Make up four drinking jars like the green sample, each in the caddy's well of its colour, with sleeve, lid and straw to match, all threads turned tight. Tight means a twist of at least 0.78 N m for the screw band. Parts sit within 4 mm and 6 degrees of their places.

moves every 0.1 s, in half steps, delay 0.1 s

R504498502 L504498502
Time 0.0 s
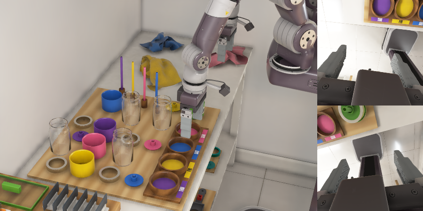C532 R570732708501600500539500592094e594609708 L529725576501600500539500592094e562609594

B501504501
B504513503
L500498498 B509526507
B513539510
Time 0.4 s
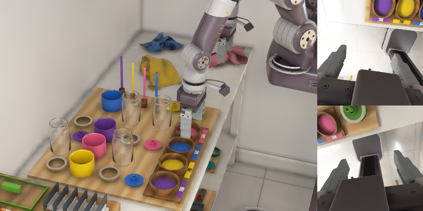C532 R568732707501600499539500592094e593609706 L528724573501600500539500592094e561609592

R492500490 B517550513
B518556515
B519559516
B519560516
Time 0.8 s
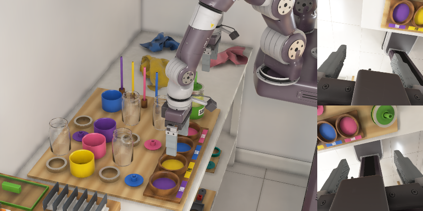C532 R551732686501600500535500594094e578609689 L515725551501600500535499594094e550609574

B519557515
R506498504 B517550513
B513540510
B509528507
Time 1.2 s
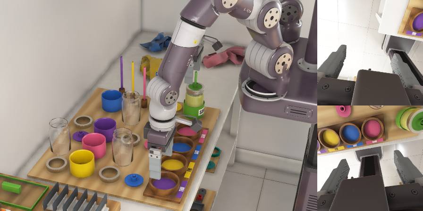C532 R534732664501600500531500595094e560609668 L504725528501600501531499595094e537609552

B505515504
hold
hold
hold
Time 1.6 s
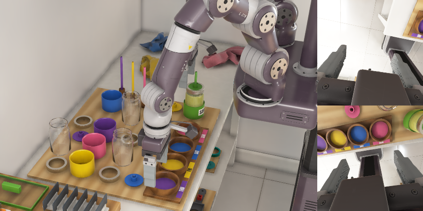C532 R530732659501600500531500595094e555609661 L502725522501600500530499595094e534608544

hold
hold
hold
hold
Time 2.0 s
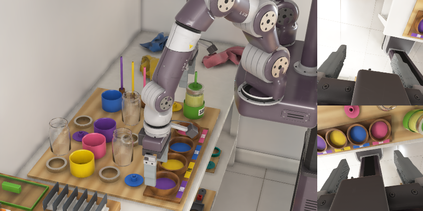C532 R530732658501600500530500595094e555609660 L502725522501600500530499595094e533609544

hold
R500500502500498500500 L504496506
R472502495498490504500 L498492516500504500500
R440506487494478508500 L491484528500510500500
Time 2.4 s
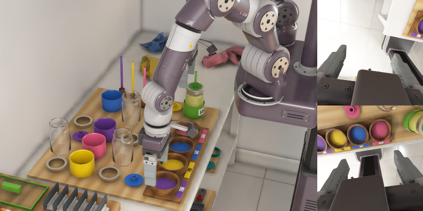C532 R530732658501600500529500596094e554609660 L502725523501600500530499595094e533609544

R406512482492466510500 L485476546500516500500
R384516479492458514500 L481470562500520502500
R373518477492454518500 L476466573500524502500
R369518473492452520500 L476462577500526500500
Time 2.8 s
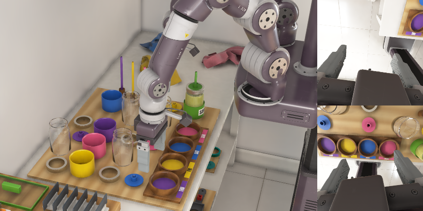C532 R509735654494600494504507600094e547615660 L498720533500600500542500591094e534606550

R369516473492452520500 L476462579502528500500
R367514473493450522500 L476462577502528502500
R367514473495450524500 L478464572502524502500
R371516473497452524500 L481468564502522500500
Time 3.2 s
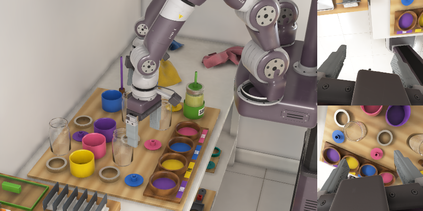C532 R481739648485598485468510594094e537628660 L493713549500600499559501581094e535601560

R371516473497452524500 L485474552502518500500
R377514475497454524500 L489482536500512500500
R400510480499464522500 L496490520
R428508486500474518500 L502494508502502500500
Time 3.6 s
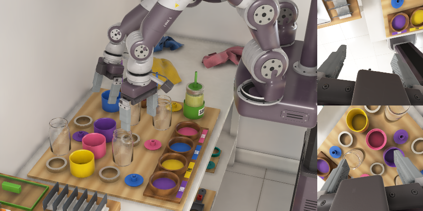C532 R454742642477594476438504578094e528648659 L489708558500600499567501574094e536599566

R462502493500486512500
hold
L504498502
R502498502
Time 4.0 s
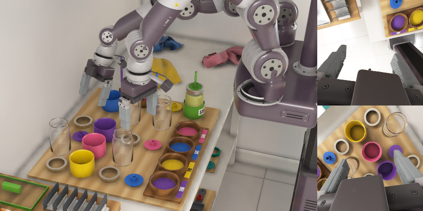C532 R447743641473593474431500572094e525660659 L489708558500600500567500574094e537599566

hold
hold
hold
hold
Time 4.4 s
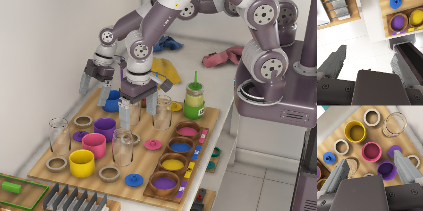C532 R447743641473593474431500572094e525660659 L489708558500600500567500574094e536599566

R506498500
R508496502 L506496502
hold
hold
hold
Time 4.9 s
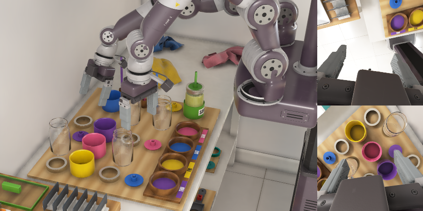C532 R447743641473593474431500572094e525659659 L490708558500600500567500574094e537599566

R504500500
R504508500e500512500 L502508502e498510500
R504520502e500526502 L504520502e498524500
R502534502e498540502 L504534502e498536500
R502544502e498550502 L502544500e494544500
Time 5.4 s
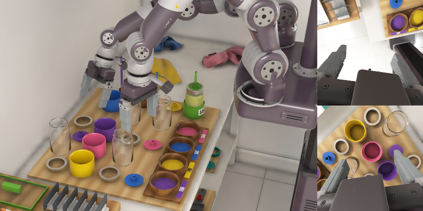C532 R447745641473593474431500572094e525661659 L490710558500600500567500574094e537601566

R502550500e498552500 L502550500e492548500
R502544502e500548500 L502544502e496546500
R504542502e500548502 L504542502e498544500
R504538502e500544502 L504538502e500542500
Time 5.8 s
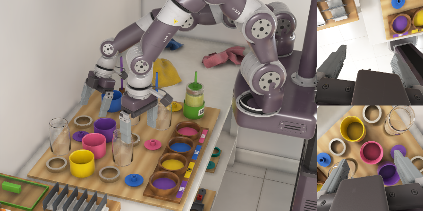C532 R447756641473593474431500572094e525671659 L490720558500600500567500574094e536610566

R504538500e500544500 L504538500e498542500
R502538500e500544500 L502538500e498542500
R502540500e500546500 L502540502e498544500
R504540502e500546502 L502540502e500544502
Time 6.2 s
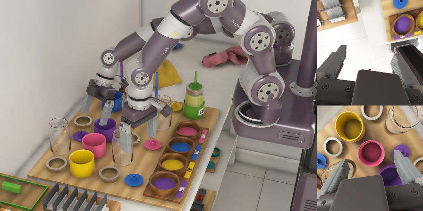C532 R447764641473593474431500572094e525679659 L490729558500600500567500574094e536619566

R504542502e500546502 L502542502e498544500
R502540502e500546502 L504540502e498544500
R502538500e500544500 L504538502e500542500
R502534500e500542500 L504536500e500542500
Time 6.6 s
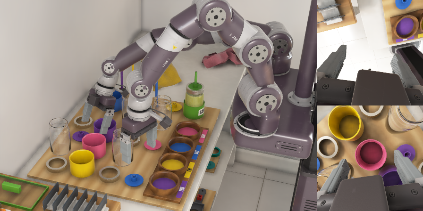C532 R447773641473593474431500572094e525689659 L490738558500600500567500574094e536628566

R504530502e500536502 L502530500e504538502
R504518502e500526502 L502518500e504528502
hold
hold
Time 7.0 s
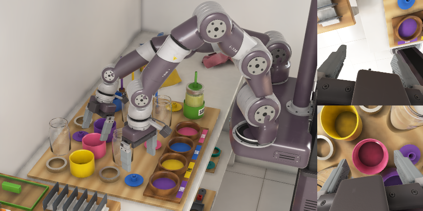C532 R447780641473593474431500572094e525695660 L490745558500600500567500574094e537636566

hold
L502500502
hold
R502500500
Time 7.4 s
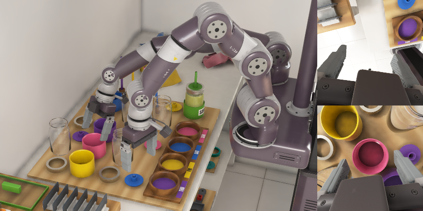C532 R447780641473593474431500572094e525696659 L490745558500600500567500574094e537636566

R500504496
R498512492
R500528494
R502540500
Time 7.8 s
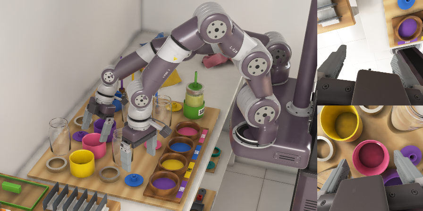C532 R447781640473593474431500572094e525698659 L490745558500600500567500574094e537636566

R502542502
R502536502
R504524500
R504512500500500502486 L500500506
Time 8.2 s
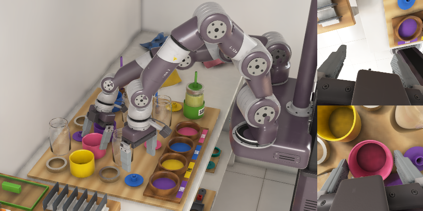C532 R447790640473593474431500572094e525706659 L490745558500600500567500574094e537636566

R502504500 L492506516500498502500
L479512528
R504502502500500500492 L467520539500496504500
L457526549500494504500
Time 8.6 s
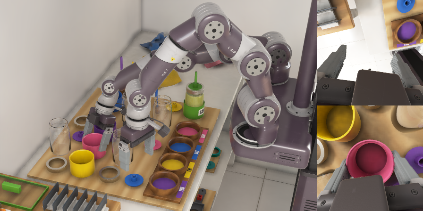C532 R447791640473593474431500572085e525708659 L487746561499600500567500575094e535637568

L453528557500492506500
L449528561500492506500
L449530563502490506500
R504490502 L447530563504490506500
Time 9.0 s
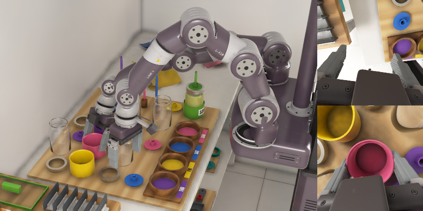C532 R447791640473593474431500572084e525708659 L477752572497600499563503578094e526643573

R504462502 L447530561504488506500
R502424500 L447530561504488506500
R504390500 L449530563504486506500
R506372502 L449528563504486506500
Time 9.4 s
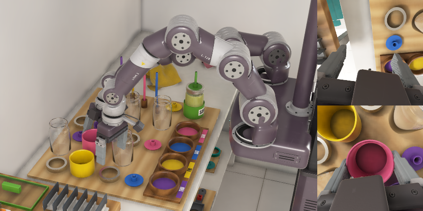C532 R446784640472593474431499572084e525700659 L466759585494600500556503583094e518651579

R510364504 L449528561504484506500
R530380513502506498500 L447530563504484506500
R571420528506516498500 L447530563504484508500
R609460539512524498500 L449530563506484508500
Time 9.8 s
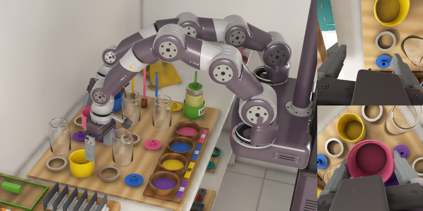C532 R449759641472593475432499573084e529678659 L454766597491600501546503589094e511661586

R629486545514528498500 L449530561506482506500
R633498545514530498500 L451534557506484504500
R631504545512530500500 L457538549506486504500
R631504545508530500500 L467538537504490504500
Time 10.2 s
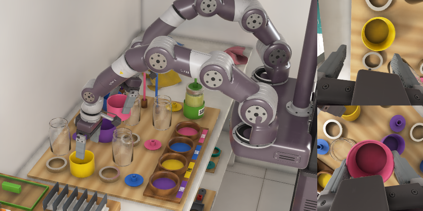C532 R473754650468594490448492585084e544655659 L444773610487599503535502594094e505674593

R631504543500532500500 L481534524502492504500
R631506541494534500500 L492524512502496504500
R631510541490536500500 L498512504
R629518541490538502500
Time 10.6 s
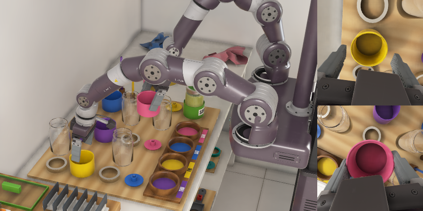C532 R499756659465594499469490594084e559644661 L439781615486599504529501596094e502684596

R627532541490538502500
R615552539490538502500
R595576532490536502500e455542523 Le500504500
R571588524492530502500
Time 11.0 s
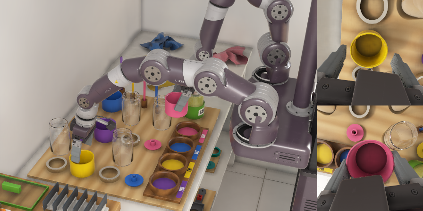C532 R524762667463593501495497600084e566642665 L439781615485599504530500596094e502685596

R540580513496518502500
R518558504498510500500
R508528500
hold
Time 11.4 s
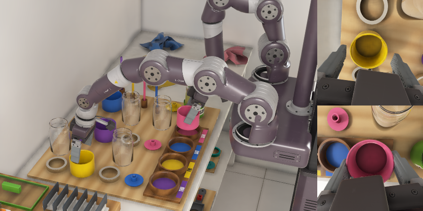C532 R534779671463593504511500599084e554655669 L438781615485599504530500596094e502685596

hold
hold
hold
hold
R500498498 L500498498
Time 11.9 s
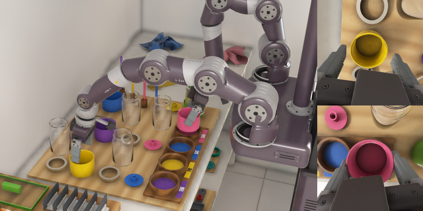C532 R534780671463593504511500599084e554656669 L438781615485599504530500596094e502685596

R498498498
hold
hold
hold
R504506502 L502512498
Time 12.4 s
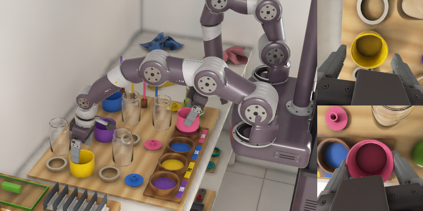C532 R534780670463593504511500599084e554656668 L438781615485599504530500596094e502685596

R506516504 L502526498
R506530502500500502500 L502542498
R502538500 L500544500
R502534500 L502536500
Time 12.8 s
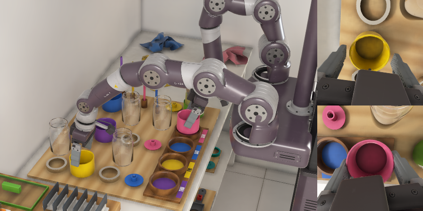C532 R535783671463593504511500599084e551660669 L438787615485599504530500596094e501689596

R502520500500498500510 L502520500502500500486
L502508500
R502502500500500500500
L502502500500500502491
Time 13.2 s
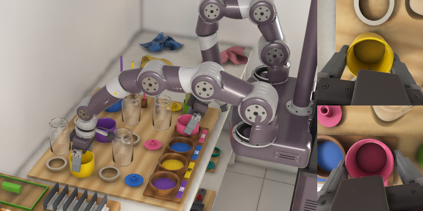C532 R535788671463593504510500599094e549666670 L438792615485599505530500596085e501694596

R500494500 L502498500500500500490
R502468498 L502480500500500500500
R502438500502498500500 L504456496
R498404504508484500500 L526440481500498502500
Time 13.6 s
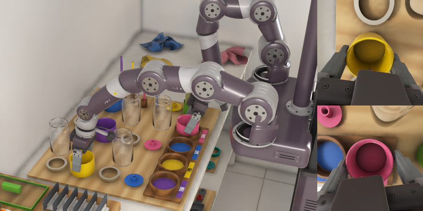C532 R534786671463593504510500599094e550663670 L438791615485599504530500596085e501693596

R490382510516466498500 L553442459500494500500
R467384525528444497500 L573462442500492500500
R439400541536426493500 L584482432500490498500
R411430556540418491500 L592496434498490498500
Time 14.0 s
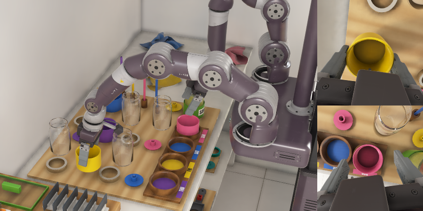C532 R531765673462593505487490599094e565643669 L447781608484599505526500596085e505676592

R394458568540416491500 L595500440498492498500
R388484573538418491500e467530527 L601500454e516472484
R388500577536422491500e453546531 L609498469
R390512577534424491500e441558537 L614498489500502498500e520474496
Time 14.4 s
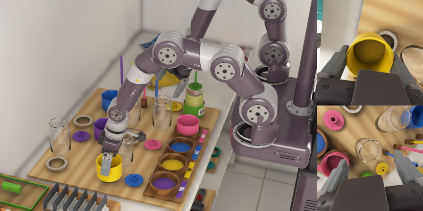C532 R510755685465593508434469568094e564641672 L466780596484599504521500598085e512664586

R390518575532426493500 L614496507500508498500
R390526573530428493500 L611498527498516498500
R390532571532430491500 L605500542498524498500
R392534571540428487500 L601500558500530498500
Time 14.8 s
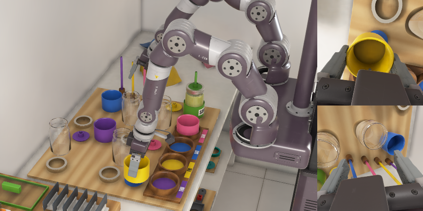C532 R487759700467594510408465517094e551653680 L489780597484599504527500596085e519656589

R396538572548428483500 L594498570500534498500
R404552570553432477500 L588498574500536500500
R417566562551440477500 L580500572500538500500
R445568541538460483500 L563500559502532498500
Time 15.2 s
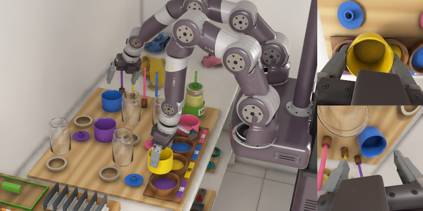C532 R465768714472593522410483460094e536674685 L508780609485599507548501588085e527654600

R474560519524476491500 L545500543502524498500
R490534506 L525498523
hold
hold
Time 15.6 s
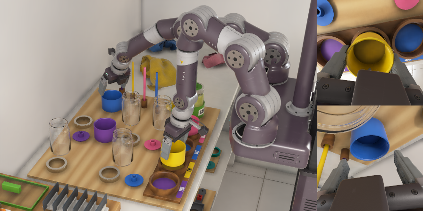C532 R458780720475591533420500440094e529692684 L518780618487599509562501578085e533654607

R502500498
L500500500500502500500
hold
R502502498 L502502500
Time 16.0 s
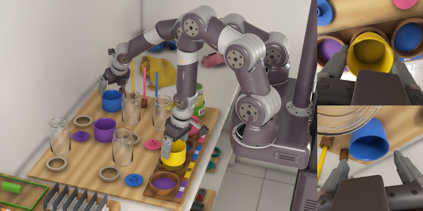C532 R457780720475591534420500440094e529692684 L518780619488599510563500578085e533654607

R502510496 L502506500
R502522496 L500516502
R502534498 L500528500
R502538498 L502532500
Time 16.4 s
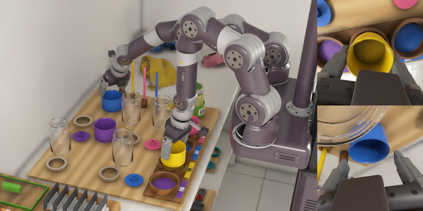C532 R457783720474591533420499440094e529694684 L518782619488599510563500578085e532656608

R502534500 L502528498
R502526498 L502520498
R502516498 L502512498e488514508
R502506498502500500486 L502504500500500500510
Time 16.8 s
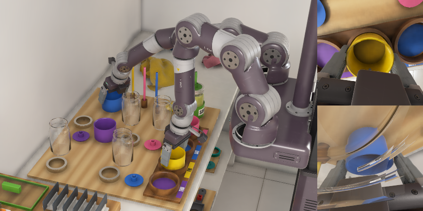C532 R457791720475591533420500440094e529701684 L518789619488599510563500578085e529662610

hold
L500504500
R502500500500500500493
R502484500 L500488498
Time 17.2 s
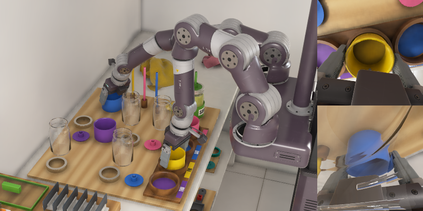C532 R457791720475591534420500440084e528702684 L518789619488599510563500578094e528663611

R502452500498504502504 L502470498
R504412494490524510500 L502446498500500502500
R512384486473558521500 L502426498
R521378478463584529500 L484418504504498504500
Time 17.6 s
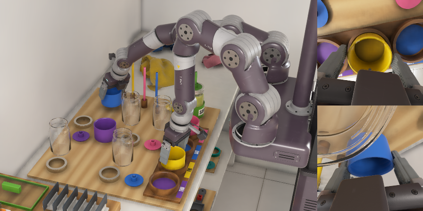C532 R457783720474591533416496446084e529693684 L518784619487599510563500578094e531657609

R531390469457594531500 L456424511506492508500
R537408461455598529500 L430440518508490510500
R543426453453600527500 L411460522510488512500
R549442445451600523500 L403474522510488512500
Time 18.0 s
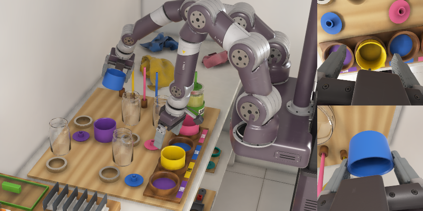C532 R463760714472593524406469511084e536671683 L510768621482598513560501580094e536645602

R555454439451600521500 L401484522508488512500
R560466433450598517500 L401490522508490514500
R566476430450598513500 L401496522508492514500
R570484424450600509500 L399496522508492514500
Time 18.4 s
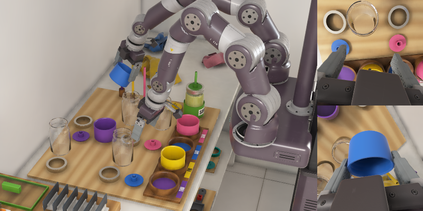C532 R473751702471595513445473579084e545656679 L489765627473595517553500585094e531647601

R572494422450600505500 L399496522508492514500
R574502420450598503500 L403496522508492514500
R576508418450594499500 L407498522506494514500
R574510420452590495500 L412496520506496512500
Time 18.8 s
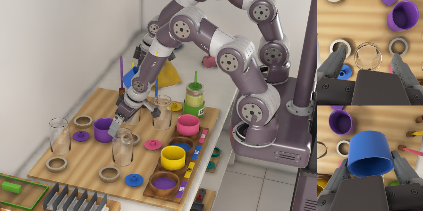C532 R487749686470595500513504599084e555647675 L468764631464591520548500588094e523653602

R570512426456582493500 L420496518506496512500
R566512432458574491500 L424496518506496512500
R570514426456578487500 L420498518506494512500
R576516416452588481500 L412496520506494514500
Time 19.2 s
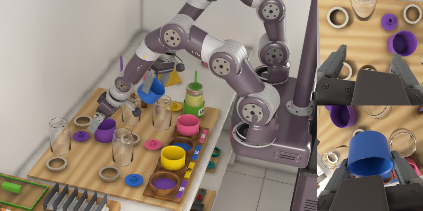C532 R502752671471595488567529569084e562643670 L451764636456587522546500589094e517660603

R582528412451594475500 L405496522506496514500
R582542414449596469500 L401496524506496514500
R572564424451592467500 L405496524506496514500
R560588435457586467500 L411498522506498514500
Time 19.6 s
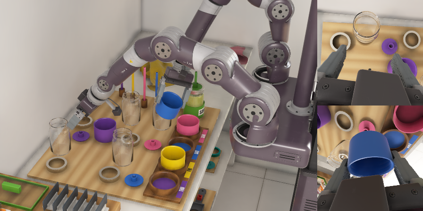C532 R518758654475593475596527502084e567643666 L431764640448582524542501591094e510672604

R543596455467568471500 L426498518506498512500
R525584475478546481500 L446498513506498508500
R510554490490526490500 L470496507
L490498504502500504500
